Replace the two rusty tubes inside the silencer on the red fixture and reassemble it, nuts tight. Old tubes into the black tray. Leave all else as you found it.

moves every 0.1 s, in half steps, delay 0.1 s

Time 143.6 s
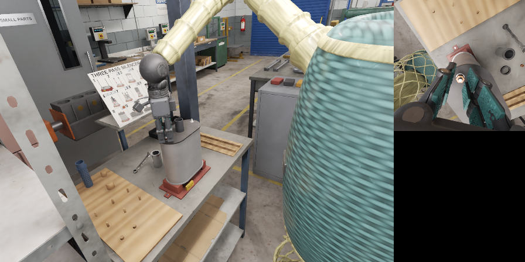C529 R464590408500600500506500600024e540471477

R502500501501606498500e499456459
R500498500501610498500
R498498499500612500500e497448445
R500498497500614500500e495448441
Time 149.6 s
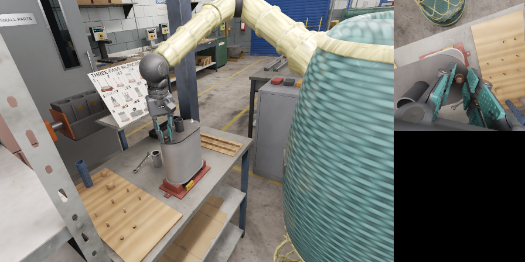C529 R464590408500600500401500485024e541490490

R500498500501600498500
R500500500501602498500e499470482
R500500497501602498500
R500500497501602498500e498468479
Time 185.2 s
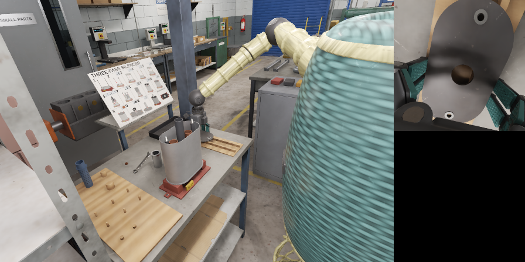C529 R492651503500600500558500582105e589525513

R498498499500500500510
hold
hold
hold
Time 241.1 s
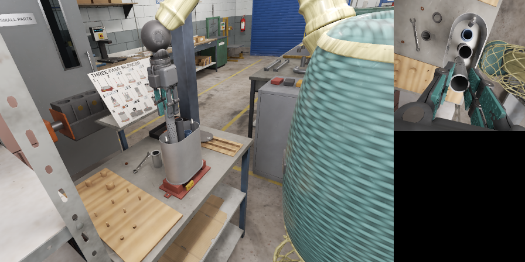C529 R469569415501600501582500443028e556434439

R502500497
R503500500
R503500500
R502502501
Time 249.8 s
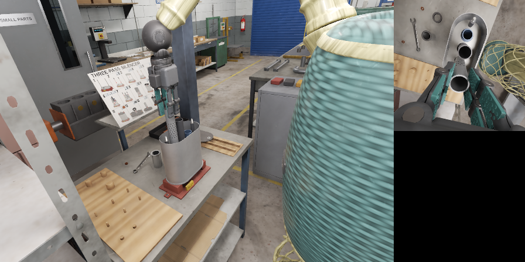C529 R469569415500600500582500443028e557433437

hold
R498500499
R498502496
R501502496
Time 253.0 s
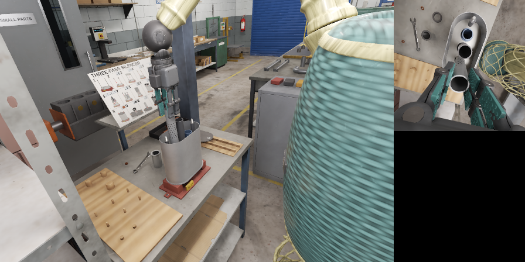C529 R470569415500600500582500443028e556433437

hold
hold
hold
hold
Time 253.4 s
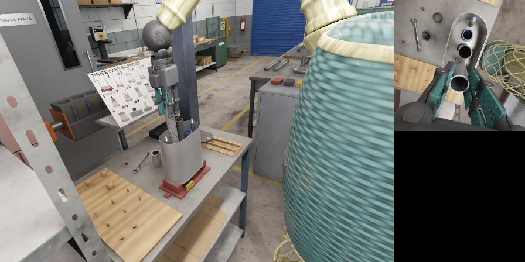C529 R469569415500600501582500443028e557433437

R498500499
R498502496
R499502494
R504502495
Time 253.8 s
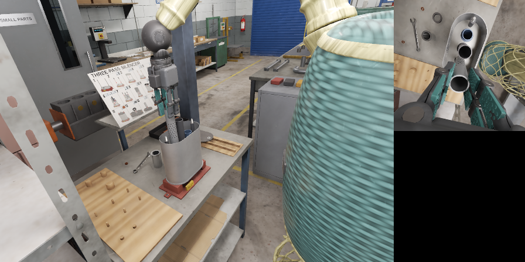C529 R469569415500600501582500443028e556432436

R506502499
R507502500
R506502505
R504502505
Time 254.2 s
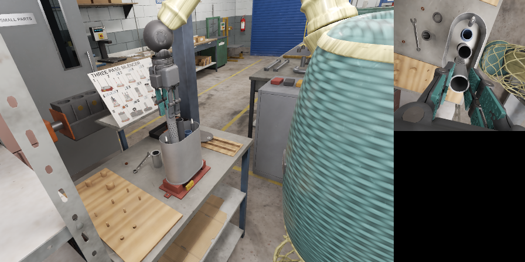C529 R470569415499600500582501443028e558432437

R500502507
R497502508
R494502505
R492502501
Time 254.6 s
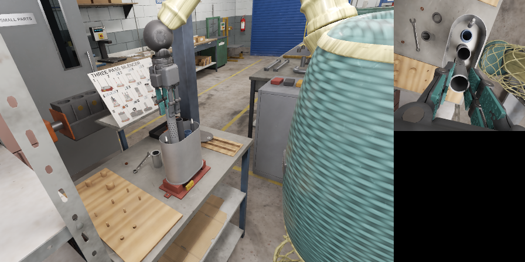C529 R470569416500600500582499443028e557433438

R490502497
R492502494
R496502492e498498493
R500502490e500498497
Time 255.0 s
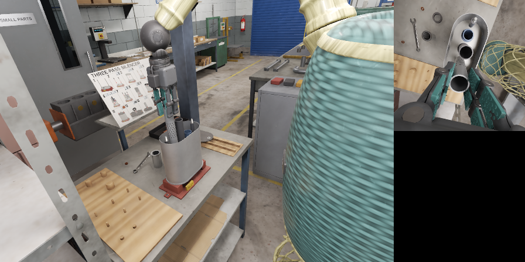C529 R468569415501600501582500443028e555433436

R503502492e503500500
R506500495e506500502
R508500496e508500506
R507500500
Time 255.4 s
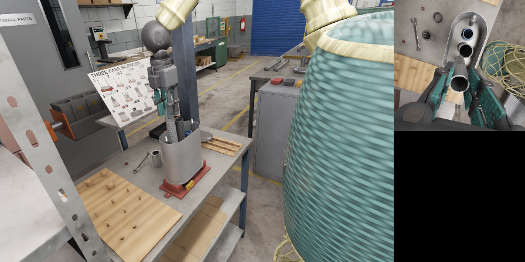C529 R469569414500600501582501443028e556432436

R505502504
R498502506
hold
hold
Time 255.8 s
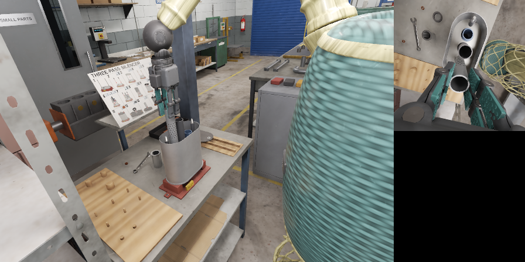C529 R469569415500600500582500443028e557433437

hold
hold
R502506501
R502510501
R500516500
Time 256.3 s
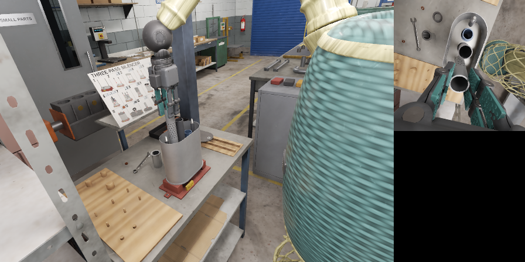C529 R469569415500600500582500443028e557433437

R500498500
hold
hold
hold
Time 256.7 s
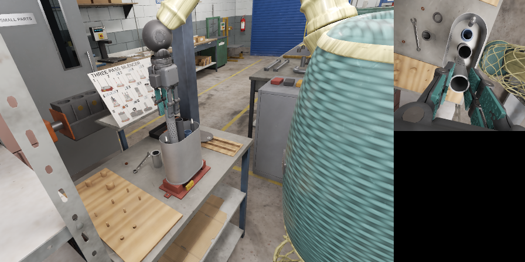C529 R469569415500600500582500443028e557432436

hold
hold
R500496500
R500492500
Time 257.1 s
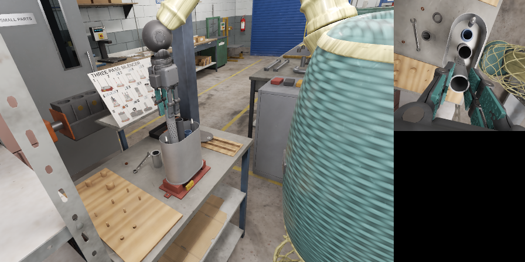C529 R469569415500600501582500443028e557432436

R498490499499500502500
R498492499498500503500
hold
hold
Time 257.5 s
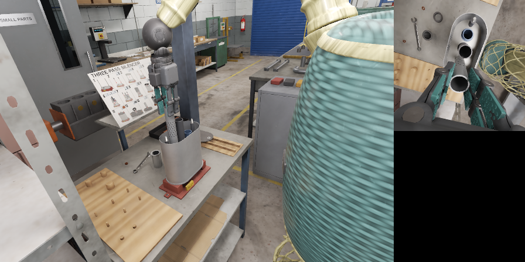C529 R469568415499600500582501443028e558432437

R498498499
hold
hold
R501500498
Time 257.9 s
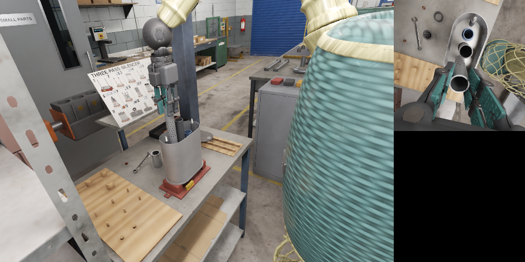C529 R469568415499600499582501443028e558432437

R501502498
R501506498
R501508498
R500510500
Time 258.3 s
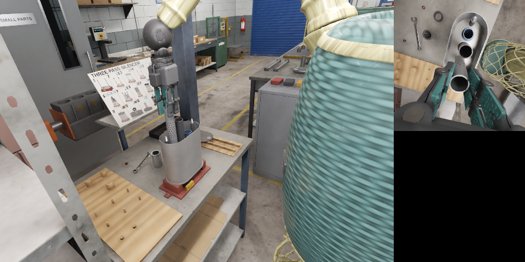C529 R469569415499600499582501443028e557433437

R500510500
R501508498
R500508497e494506508
R501508498e494506508
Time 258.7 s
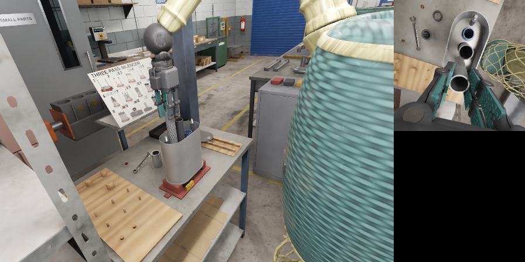C529 R469571415499600499582501443028e555433437

R500510500e493502502
R500510500e493502500
R501510498e493502500
R501510498e493502500
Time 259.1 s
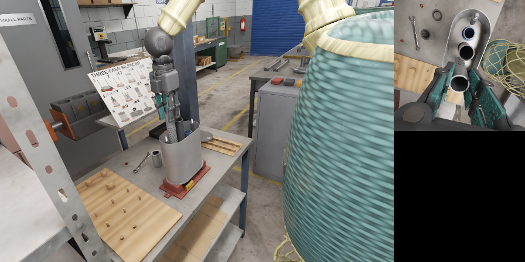C529 R469574415499600499582501443028e553434438

R500508500e493502500
R500508500e493502500
R500510497e493502500
R500510497e493502500
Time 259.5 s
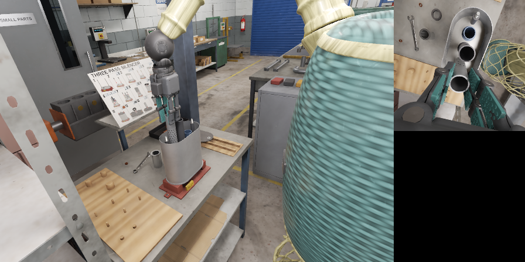C529 R469576415499600499582501443028e551435438

R500508500e494502498
R500508500e494502498
R500508500e493502500
R500510500e493502500
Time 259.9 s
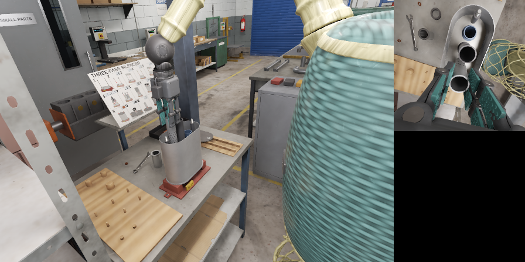C529 R469579415499600499582501443028e550435437

R501510498e493502500
R501510498e493502500
R500508500e493502500
R500508500e493502500
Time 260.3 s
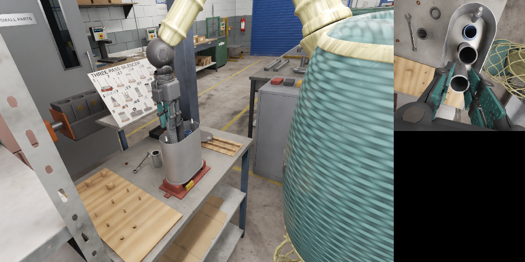C529 R469581415499600499582501443028e548436437

R500508497e493502500
R500508497e491502498
R501510498e492502497
R501510498e493504500
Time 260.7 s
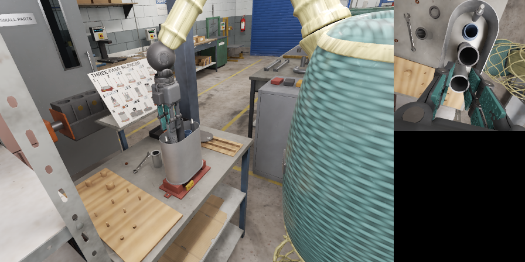C529 R469584415499600499582501443028e546436437

R500510500e493504500
R500508500e491502498
R501508498e491502498
R501508498e491502498
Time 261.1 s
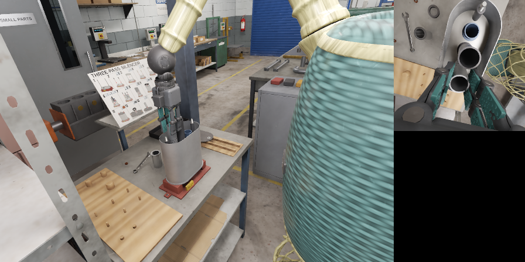C529 R469586415499600499582501443028e544437437

R500510500e491504498
R500510500e493504500
R500508500e493504500
R501508498e492502497
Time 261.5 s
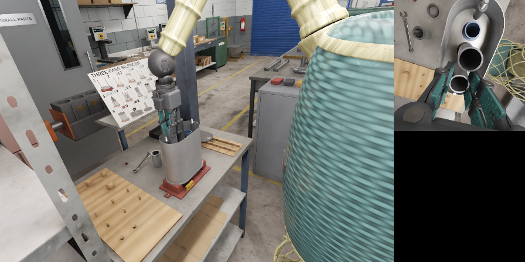C529 R469589415499600499582501443028e542438436

R501510498e491504498
R501510498e491504498
R500508500e491504498
R500508500e491504498
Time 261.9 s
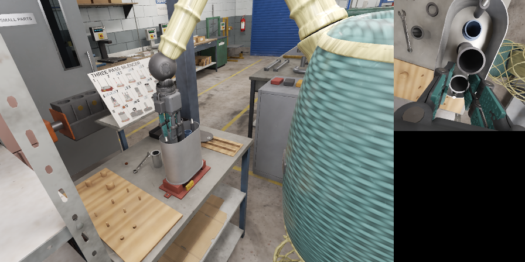C529 R469591415499600499582501443028e539439436

R501508498e491504498
R501510498e492504497
R500510497e491504498
R500510497e491504498
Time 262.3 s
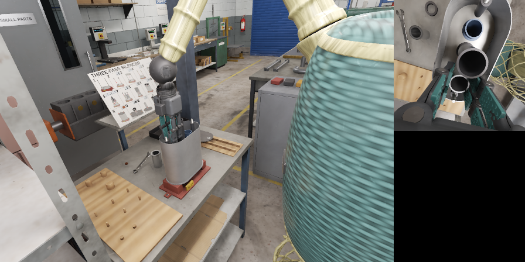C529 R469594415499600499582501443028e537440435

R500508500e491502498
R500508500e491504498
R500508500e491504498
R501510498e492504497
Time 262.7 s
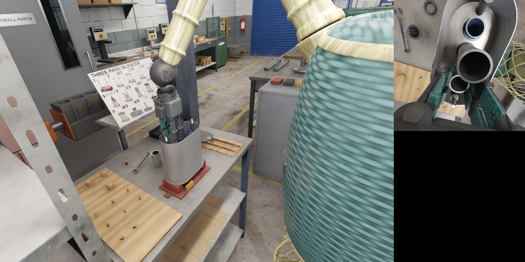C529 R469596415499600499582501443028e536440435

R501510498e492504497
R501508498e491504498
R500508500e491504498
R500510500e491504498
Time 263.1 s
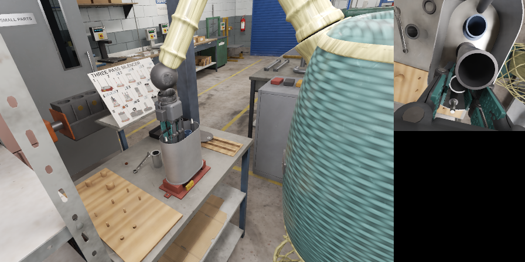C529 R469598415499600499582501443028e534441435

R500510500e491504498
R501508498e491504498
R501508498e491504498
R500508500e491504496
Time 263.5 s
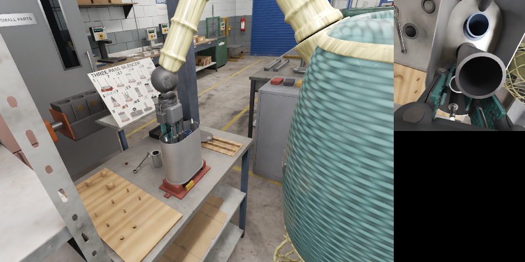C529 R469601415499600499582501443028e531442434

R500510500
R501510498
R500508497
R500498500
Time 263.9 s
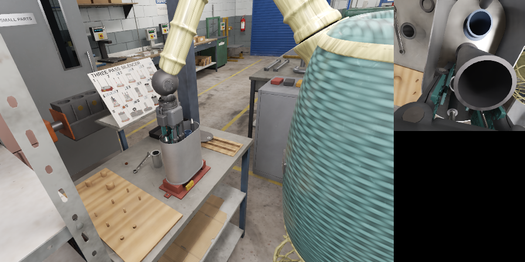C529 R469603415499600500582501443028e529443433

R500498500
hold
hold
hold
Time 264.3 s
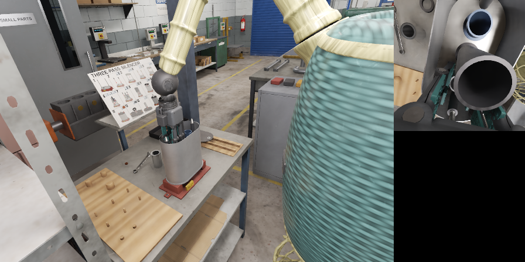C529 R469603415499600499582501443028e529443433

hold
R500500500500500500510
hold
hold
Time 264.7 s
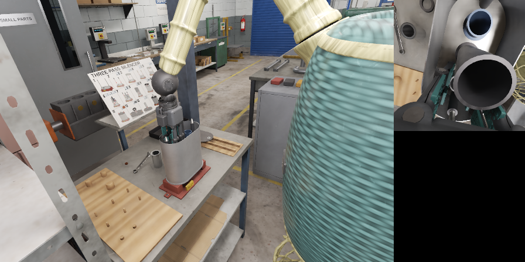C529 R469603415499600499582501443038e529443433

hold
R500498497
R500480497
R500452500
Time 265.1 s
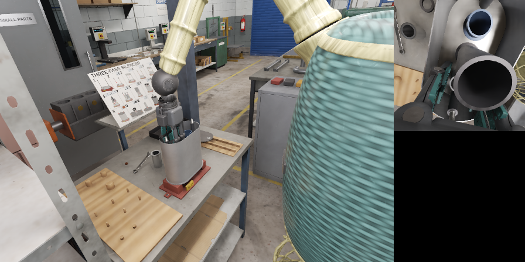C529 R469603415499600499582501443039e529443433

R502420501e572472521
R504398501e591468526
R504400508500496500500
R505414516500490500500
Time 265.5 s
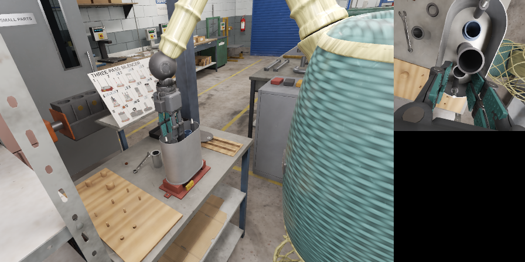C529 R470584415498600499582501443039e548436437

R508440539498482499500e570500550
R515466569498476499500e564518574
R525492599501468498500e561532589
R532512617503458500500e562546597
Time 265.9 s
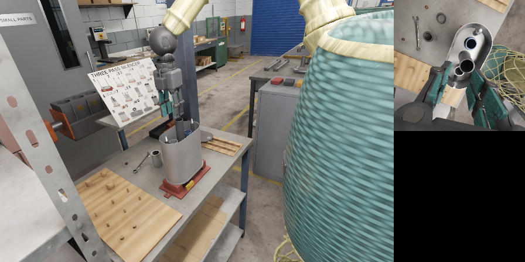C529 R472573424498600499589501454039e560436447

R531526621502450501500e560558600
R531536621503446500500e556566598
R532544620503446500500e553570593
R532552617503444500500e550576586
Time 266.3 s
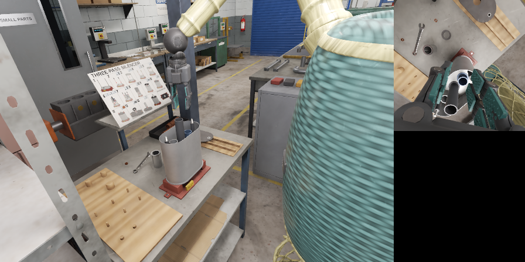C529 R480579453498600499600501494039e577453474

R530558616503442500500e546578578
R530562613503442500500e544580571
R528566609503442500500e539580565
R527574603503444500500e534582558
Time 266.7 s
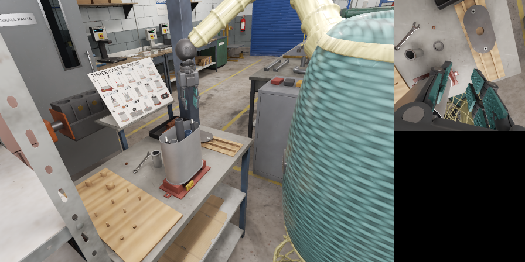C529 R486590476499600498595502532039e586467488

R526582598503448500500e524580551
R524592591503450500500e516578545
R519600574504456501500e501572538
R515606554504462501500e486566532
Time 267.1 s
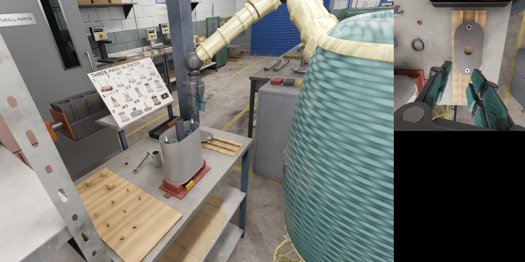C529 R492611499500600498572501570039e592490502

R509592532503472500500e480548523
R503572512503484500500e476536515
R500542503502492501500e482518507
Re493506502
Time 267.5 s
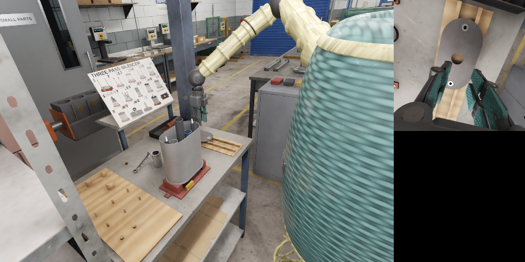C529 R493629505500600499558500581039e588498505

R502500497
hold
R498500499500500500540
R495514496502500501540
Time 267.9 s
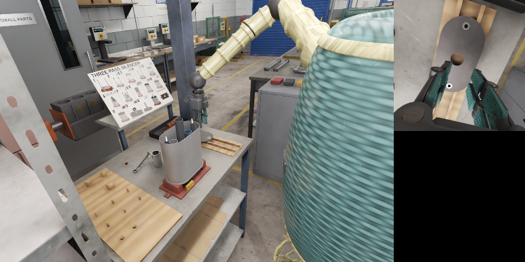C529 R494630505500600499558501582039e588498505

R493532492503500500540
R493542490501500498540e469516504
R492548491500500500530
R495550494
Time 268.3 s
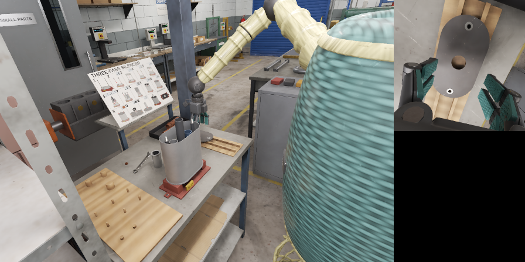C529 R492638504500600500558500582103e581501506

R496550495
R498548496e474524505
R498544496e476524505
R500530497e485516504
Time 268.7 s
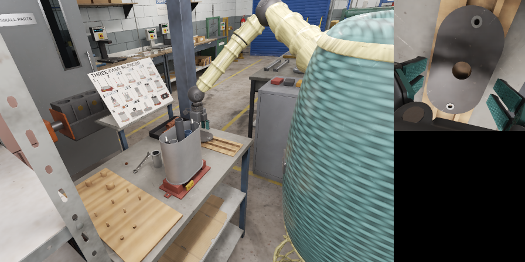C529 R491649503500600500558500582112e574506507

R501512498
hold
hold
hold
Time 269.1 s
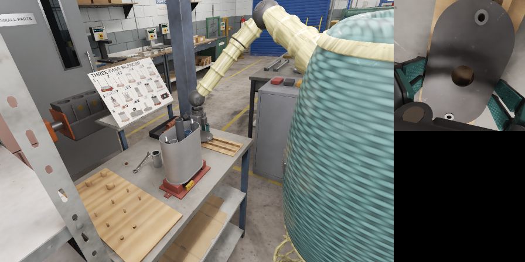C529 R491652503500600500558500582112e573506507

hold
R500498500500500500487
hold
hold
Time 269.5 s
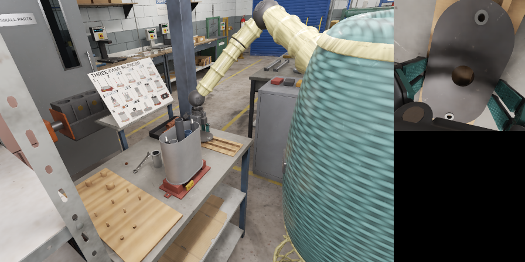C529 R491652503500600500558500582108e573506507

R500500497
hold
R500498497
R500496497500500500490
R500490497
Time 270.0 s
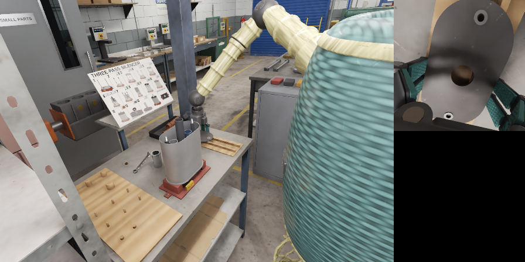C529 R491652503500600501558499582105e573506507

R500480497
R500470497500498500500
R500460497502494501500
R499454494502492501500e527486498
